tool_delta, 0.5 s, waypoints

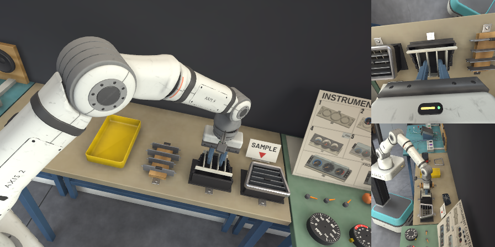R 170 635 486, -1 100 -6, -98 0 18, 24. Camera 1560, 9 70 71, 99 -12 0

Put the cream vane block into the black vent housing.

R503499505500500499496
